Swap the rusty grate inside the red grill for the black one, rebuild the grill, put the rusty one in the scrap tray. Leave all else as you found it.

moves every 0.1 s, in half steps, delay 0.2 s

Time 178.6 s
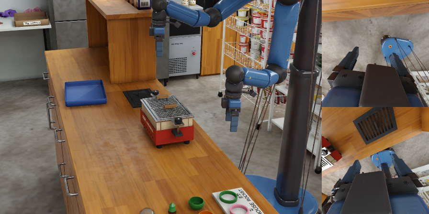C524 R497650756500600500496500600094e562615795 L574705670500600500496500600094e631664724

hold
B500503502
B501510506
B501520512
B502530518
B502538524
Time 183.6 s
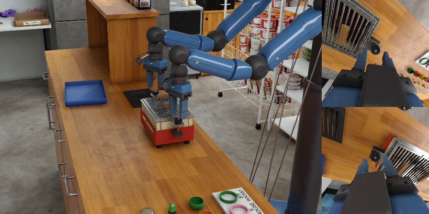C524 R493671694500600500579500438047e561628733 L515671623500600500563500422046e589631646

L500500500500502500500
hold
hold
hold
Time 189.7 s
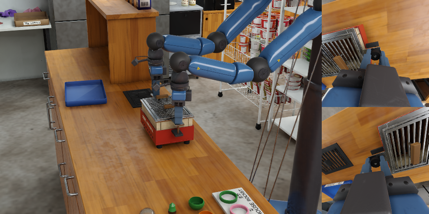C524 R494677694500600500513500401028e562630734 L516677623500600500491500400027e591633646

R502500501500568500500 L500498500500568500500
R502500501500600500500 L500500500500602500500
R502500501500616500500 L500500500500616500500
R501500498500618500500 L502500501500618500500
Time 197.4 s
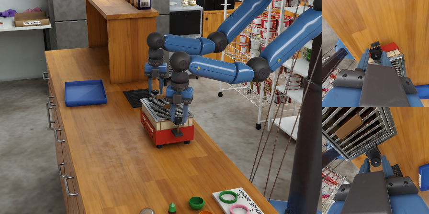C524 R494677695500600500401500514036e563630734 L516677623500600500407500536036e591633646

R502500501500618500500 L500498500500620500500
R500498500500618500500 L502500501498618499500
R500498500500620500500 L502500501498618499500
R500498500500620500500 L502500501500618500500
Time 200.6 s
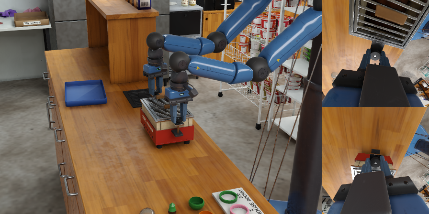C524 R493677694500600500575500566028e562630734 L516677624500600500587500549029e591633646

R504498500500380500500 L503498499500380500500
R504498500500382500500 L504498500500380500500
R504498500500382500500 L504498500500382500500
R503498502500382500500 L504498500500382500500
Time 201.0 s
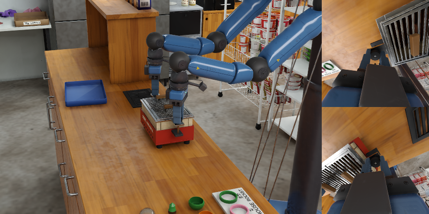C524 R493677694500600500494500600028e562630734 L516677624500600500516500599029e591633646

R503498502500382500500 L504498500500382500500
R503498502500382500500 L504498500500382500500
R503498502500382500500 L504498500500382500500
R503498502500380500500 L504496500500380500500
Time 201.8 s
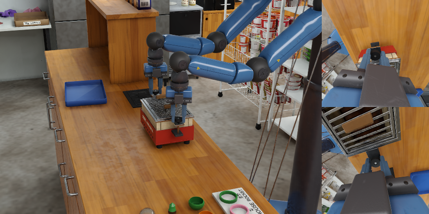C524 R493677694500600500404500472028e562630734 L516677623500600500400500494029e591633646

R502496501500382500500 L502496501500382500500
R502496501500382500500 L502496501500380500500
R502496501500390500500 L502496501500390500500
R502496501500430500500 L502496501500432500500
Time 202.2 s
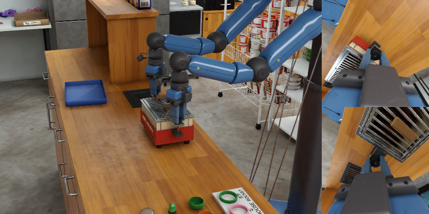C524 R494676694500600500461500408028e562630734 L516677623500600500442500419029e591633646

L503496499500476500500
R502496501500496500500
hold
hold
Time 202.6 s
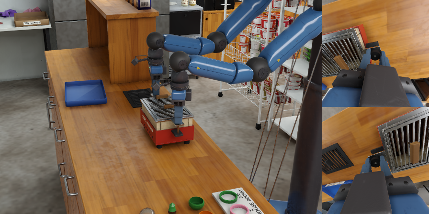C524 R494676694500600500513500401028e562630734 L516677623500600500491500400029e591633646

R502496501500502500510 L502496501500502500510
R502496501500506500508 L502496501500506500507
R502496501500516500500 L502496501500516500500
R502496501500532500500 L502496501500532500500
R502496501500568500500 L503496499500568500500
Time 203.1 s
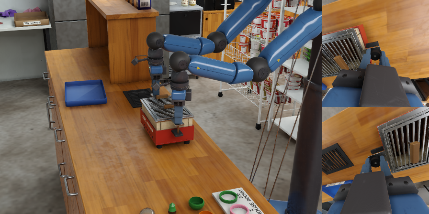C524 R494676694500600500511500401028e562630734 L516677623500600500489500401029e591633646

R502500501500602500500 L502496501500602500500
R502500501500616500500 L502496501500616500500
R503500499500618500500 L502500501500618500500
R501500498500618500500 L502502501500618500500
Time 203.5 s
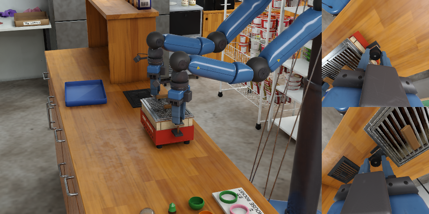C524 R493676694500600500464500407036e562630734 L516676623500600500444500417036e591633646

R500500500500618500500 L500500500500618500500
R500500500500618500500 L500500500500618500500
R500500500500618500500 L500500500500620500500
R502498501500620500500 L502500501498620499500
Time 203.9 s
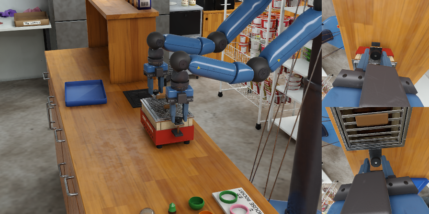C524 R494676694500600500405500470036e562630734 L516676624500600500400500491036e591633646

R502498501500620500500 L502498501498618499500
R502500501500618500500 L502498501500618500500
R500500500500618500500 L500500500500618500500
R500500500500618500500 L501500498500618500500
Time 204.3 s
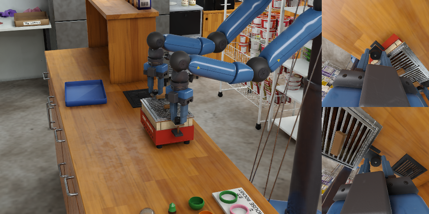C524 R494676694500600500424500565036e562630734 L516676624500600500440500580036e591633647

R500498500500618500500 L500500500500618500500
R500498500500618500500 L500500500500618500500
R500500500500618500500 L502498501498618499500
R502500501499618502500 L502498501498620499500
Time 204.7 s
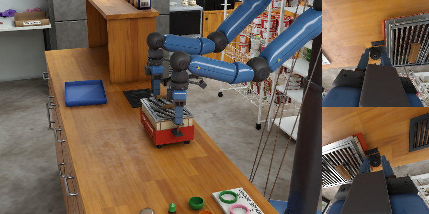C524 R494676694500600500492500600036e562629733 L516676623499600500514500599036e591633646

R502500501499618502500 L502500501500620500500
R502500501498620499500 L500500500500618500500
R500498500498620499500 L500500500500618500500
R500498500500618500500 L500498500500618500500
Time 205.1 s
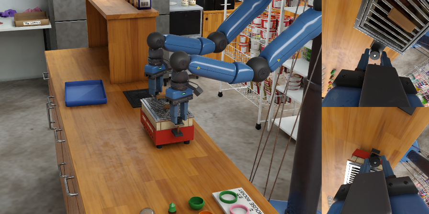C524 R494676694500600500572500569036e563630734 L516676624500600500586500551036e591633646

R500500500500618500500 L500498500500618500500
R500500500500618500500 L500498500500618500500
R502500501500610500500 L502500501500610500500
R500498500500568500500 L502500501500570500500
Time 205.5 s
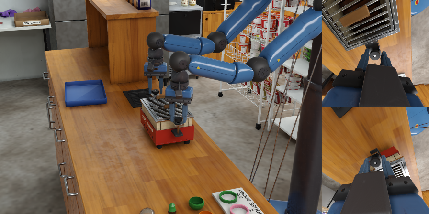C524 R494676694500600500597500475036e562630734 L516676623500600500589500455036e591633646

R500498500500524500500
hold
R502500501
R502500501500500500464 L500498500500500500464
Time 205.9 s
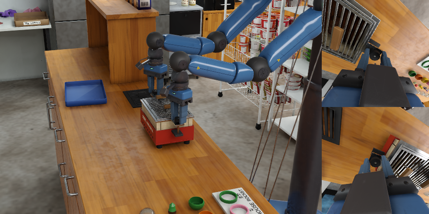C524 R493676694500600500578500438036e562629734 L516677624500600500563500422036e591633646

R500500500500498500500 L500498500500498500500
R500498500500494500500 L500500500500494500500
R500498500500484500500 L500500500500484500500
R502500501500468500500 L503500499500468500500
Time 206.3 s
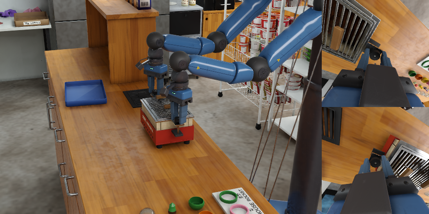C524 R494676694500600500579500438036e562630734 L516676624500600500563500423030e591633646

R502498501500432500500 L503500499499432502500
R502498501500398500500 L503500499500398500500
R503498499500384500500 L503500499500384500500
R503498499500382500500 L503500499500382500500
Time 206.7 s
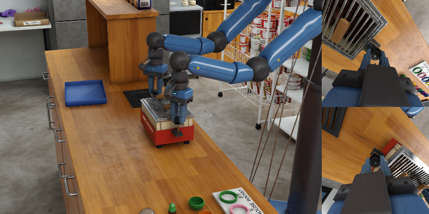C524 R493676695500600500593500463029e562630734 L516676624500600500582500443027e591633646

R503498499500382500500 L503500499500380500500
R503498499500382500500 L503498499500382500500
R503498499500380500500 L503498499500382500500
R503498499500380500500 L503498499500382500500
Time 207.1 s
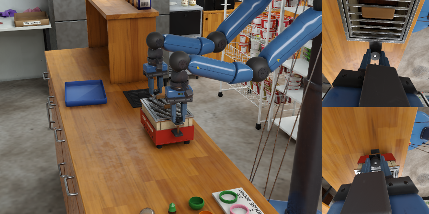C524 R493676695500600500588500548029e562629734 L516676624500600500596500528027e591633646

R503498499500382500500 L503498499500382500500
R504498500500382500500 L504498500500380500500
R504498500500382500500 L504498500500380500500
R504498500500382500500 L504498500500382500500
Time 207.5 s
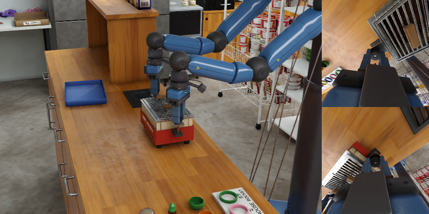C524 R493676694500600500517500599029e562629733 L516676624500600500539500592027e591633646

R503498502500380500500 L504498500500382500500
R503498502500380500500 L504498500500382500500
R503498502500382500500 L504498500500382500500
R503498502500382500500 L504498500500380500500
